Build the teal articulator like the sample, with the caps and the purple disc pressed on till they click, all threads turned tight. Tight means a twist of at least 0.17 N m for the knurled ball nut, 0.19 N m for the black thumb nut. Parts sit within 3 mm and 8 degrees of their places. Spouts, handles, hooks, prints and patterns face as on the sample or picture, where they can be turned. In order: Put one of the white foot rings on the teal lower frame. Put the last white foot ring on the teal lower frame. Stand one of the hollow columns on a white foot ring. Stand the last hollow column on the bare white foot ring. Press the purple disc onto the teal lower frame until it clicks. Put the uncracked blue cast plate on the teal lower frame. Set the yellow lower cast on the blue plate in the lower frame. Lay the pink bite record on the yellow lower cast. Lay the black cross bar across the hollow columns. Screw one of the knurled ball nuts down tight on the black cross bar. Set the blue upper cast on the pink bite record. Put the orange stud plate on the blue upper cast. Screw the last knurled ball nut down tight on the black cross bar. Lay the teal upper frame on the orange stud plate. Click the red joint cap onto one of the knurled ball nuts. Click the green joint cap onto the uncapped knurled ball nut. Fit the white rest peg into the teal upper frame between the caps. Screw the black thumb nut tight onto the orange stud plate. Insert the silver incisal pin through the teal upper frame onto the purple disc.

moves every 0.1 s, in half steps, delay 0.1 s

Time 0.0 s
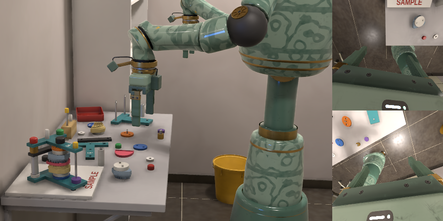C516 R527584745500600500526500597110e578550698 L488599563500600500526500597110e547530523

hold
Re511502514
Re526506533
Re536506548
R504498501e541504558 L502498501
R502498501e541498565
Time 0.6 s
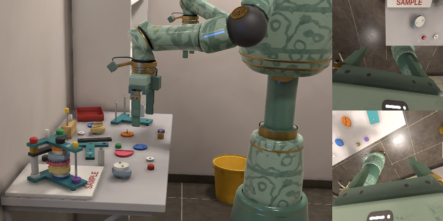C516 R527584745500600501526499597110e582551704 L488599563500600500526500597110e547530523

Re541492571
Re542484575
Re539476580
Re534468581
R501498502e530460580
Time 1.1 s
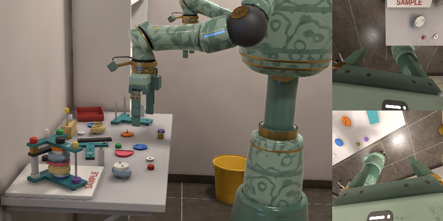C516 R527584745500600501526499597110e593548724 L488599563500600500526500597110e547530523

Re523454578
Re517450574
Re511446568
Re506442562
Re500440554
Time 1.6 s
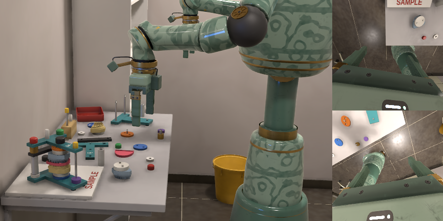C516 R527585745501600501525499597110e599535744 L488598563500600500526500597110e547530523

Re496440549
R498496501499502502500e493442544
Re491444537
Re488446532
Re488450528
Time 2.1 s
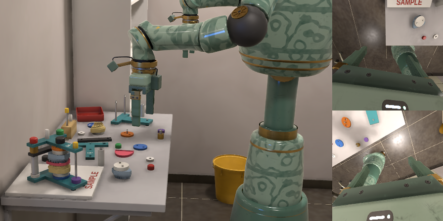C516 R527584745500600501526499597110e598520757 L488598563500600500526500597110e547530523

Re487452523
Re484454518
R500492500500498500460e487458515 L500494500500500500460
R500476500500494500460e495470511 L498476499500504500460
R498454499498490499468e502476509 L495452496500508500460
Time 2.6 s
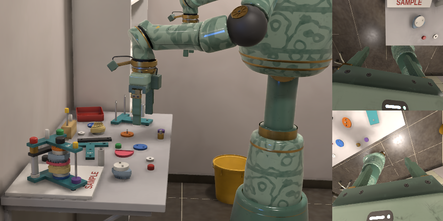C516 R527583745500600501525499597076e594507762 L488598563500600500526500596083e547529523

R495424496498484499500e503468511 L489422495500512500477
R491398495500478500500 L485398493500516500500
R491384495500474500500 L486386492501518498500
R490378497498474499500 L484380491501520498500
R490376497498474499500 L483376493501520498500
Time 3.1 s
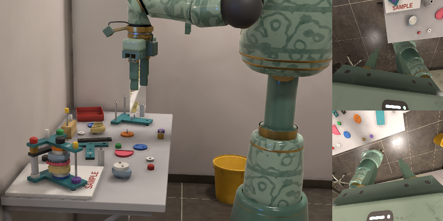C516 R525559744500600500507500600060e594497766 L484573561500600500539500592047e542518517

R491376495500472500500 L483374493501520498500e471442485
R491380495500472500500 L484374491500520500500e471444491
R490388497501476498500 L484376491500520500500e470444495
R490404497501480498500 L483378493501520498500e466444502
R493426496500484500500 L485388493501518498500
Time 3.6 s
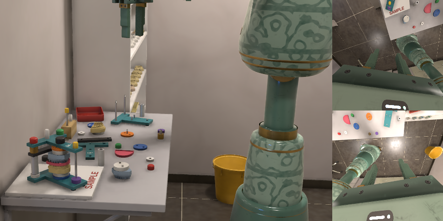C516 R522527744500600500483500598060e591486767 L480539559500600500556500583047e534502513

R496450499500488500500 L487406494500514500500
R498470499500492500500 L491426495500510500500e483452501
L494448498500508500500e490458499
L497468497500506500500e494472500
Le498486499
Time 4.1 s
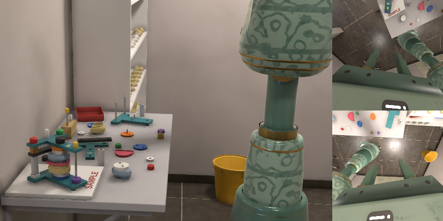C516 R521517744500600500475500597060e588481767 L477518558500600500565500576047e528489513

L500498500
hold
R502498501
hold
R500504500 L500504500
R500510500e502500501 L500510500e501504498
R500518500e502506501 L500516500e501508498
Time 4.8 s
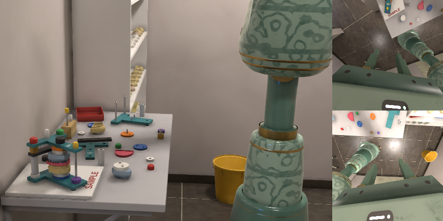C516 R521517744500600500475500597060e588481767 L477518558500600500566500576047e528487513

R502524499e502518501 L502522499e501514496
R502528499e500526500 L502530499e503522497
R500534500498500499500e500532500 L502536499e501530498
R500540500e500536500 L500540500e501532498
R500548500e502542501 L500548500e501540498
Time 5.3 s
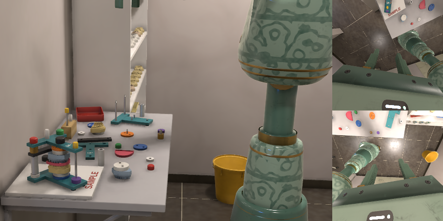C516 R521525744500600500475500597060e589487767 L477525558500600500566500576047e529492512

R500552500e502544501 L500552500e501542498
R502552501e502546501 L502552501e501542498
R502548501e502544501 L500546500e499542498
R500546500e500544500 L500544500e498544501
R500542500e500542500 L501544498e501540498
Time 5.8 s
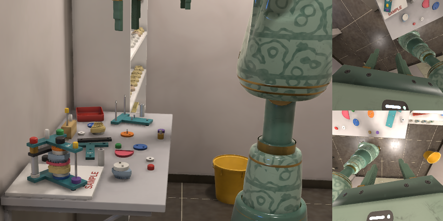C516 R521539744500600500475500597060e589499767 L477539558500600500566500576047e529504512

R500540500e500540500 L502542501e501540498
R500542500e499540502 L502542501e498540499
R502544499e499542502 L500544500e498540499
R502544499e499544502 L501544498e498542499
R500544500e498544501 L502544501e498542499
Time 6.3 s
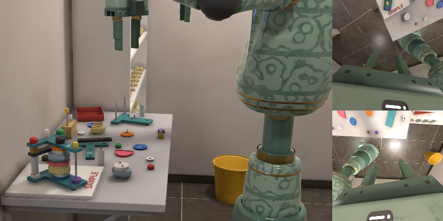C516 R521551744500600500475500597060e589510767 L477551558500600500566500575047e529515512

R500544500e498544501 L502544501e498542499
R500542500e498542501 L500542500e498542501
R500536500e499536502 L500536500e498536501
R502532501e499532502 L500532500e498530499
R502538501e499538502 L501536498e498536499
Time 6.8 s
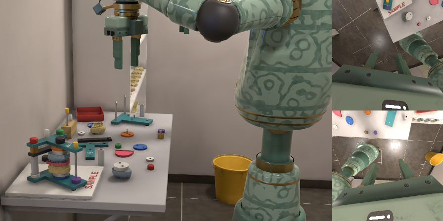C516 R521563744500600500475500597060e589522768 L477563558500600500566500576047e529526511

R500540500e498540501 L502540499e498540499
R500540500e498540501 L500540500e498538499
R500538500e498538501 L500538500e498536499
R502534501e498534501 L502534501e498536499
R502534501e498534501 L502534501e496534499
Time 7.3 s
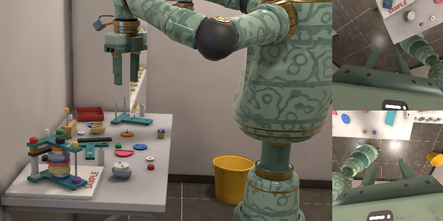C516 R521573744500600500475500597060e588532768 L477573558500600500566500576047e529536511

R500540500e497540503 L500540500e496538499
R500544500e497544503 L500544500501500498500e496544499
R501544498e497544503 L500544500e496544499
R501546498e497546503 L501546498e498544499
R502542501e497542503 L502542499e499540498
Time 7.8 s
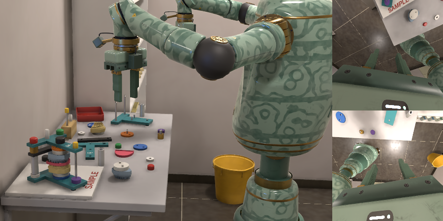C516 R521585744500600500475500597060e588543769 L476584558501600500566499576047e528547511

R502542501e497540503 L502542501e499540498
R500542500e497544503 L500542500e496542499
R500542500e497544503 L500544500e496542499
R500542500e497542503 L500540500e496542499
R502542499e497544503 L501540498e496542499
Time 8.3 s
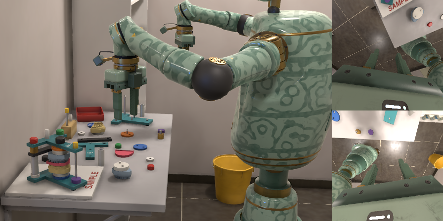C516 R521596744500600500475500597060e588555770 L477597558501600500566499576047e528559510

R502542499e497544503 L502544499e499542498
R500540500e497540503 L502540501e499540498
R500536500e497538503 L500536500e496536499
R502534501e497538503 L500534500e496536499
R502530501e497536503 L502530501e496536499
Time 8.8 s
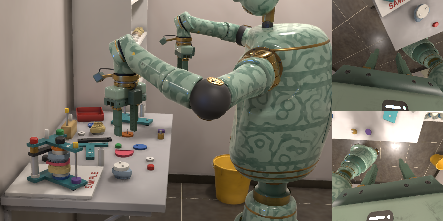C516 R521608744500600500475500597060e587567771 L477608558500600500566500576047e527570509

R500524500e495532503 L502524499e496532499
R502518499e495524503 L502518499e498522499
R502510499e498514501 L502510501e498514499
hold
hold
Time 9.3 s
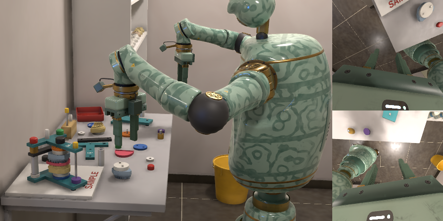C516 R521614744500600500475500597060e587574772 L477613558500600500566499576047e527577509

hold
hold
hold
L501516490499500502500
L504534478
